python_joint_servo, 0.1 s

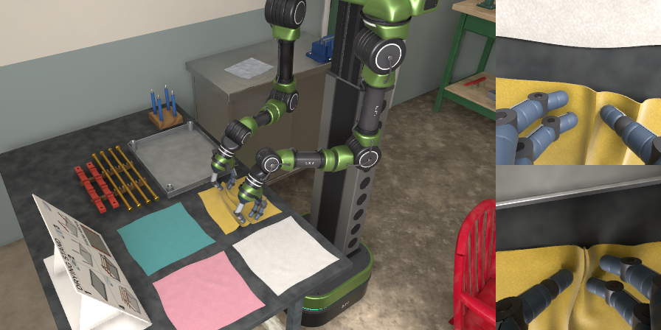R joints -22 -10 109 -18 -65 -151, 443 -105 817, -1 0 -100, -100 7 1, 18, tips 0 -14 146, 12 29 146, -12 15 147. L joints -22 -7 107 -12 -62 -160, 458 93 818, -1 0 -100, 100 -7 -1, 25, tips 0 30 146, 12 -18 146, -12 -7 147. Torso joints 654. Base. Camera 1123 1022 1918, -46 -65 -61, -82 58 0
right.servo_j([-0.388, -0.166, 1.910, -0.316, -1.132, -2.634])
right.gripper.move(0.018)
right.move_thumb(0.000, -0.014, 0.146)
right.move_index(0.012, 0.029, 0.146)
right.move_middle(-0.012, 0.015, 0.147)
left.servo_j([-0.377, -0.128, 1.874, -0.215, -1.090, -2.800])
left.gripper.move(0.025)
left.move_thumb(0.000, 0.030, 0.146)
left.move_index(0.012, -0.018, 0.146)
left.move_middle(-0.012, -0.007, 0.147)
torso.move(0.654)
base.move(0.000, 0.000, 0.000)

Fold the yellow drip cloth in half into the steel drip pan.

right.servo_j([-0.388, -0.165, 1.902, -0.319, -1.128, -2.632])
right.gripper.move(0.012)
right.move_thumb(0.000, -0.008, 0.146)
right.move_index(0.012, 0.029, 0.147)
right.move_middle(-0.012, 0.014, 0.147)
left.servo_j([-0.375, -0.126, 1.865, -0.212, -1.092, -2.802])
left.gripper.move(0.022)
left.move_thumb(0.000, 0.029, 0.146)
left.move_middle(-0.012, -0.002, 0.147)
